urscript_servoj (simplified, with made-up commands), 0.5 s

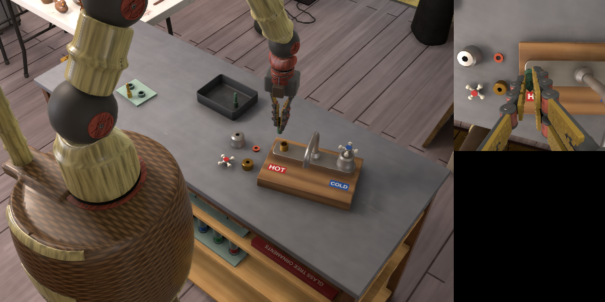R joints 14 31 40 81 0 27 152, 591 -138 158, 1 0 -100, 24 -97 0, 9. Torso joints 431. Base. Camera -399 -636 1178, 57 40 -72, 54 -84 -4
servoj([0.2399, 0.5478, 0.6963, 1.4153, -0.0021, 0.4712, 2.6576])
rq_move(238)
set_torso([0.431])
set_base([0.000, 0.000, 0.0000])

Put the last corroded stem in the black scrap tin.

servoj([0.0047, 0.6334, 0.6319, 1.3042, 0.0047, 0.5656, 2.2500])
rq_move(255)
set_base([0.000, 0.000, -0.0002])
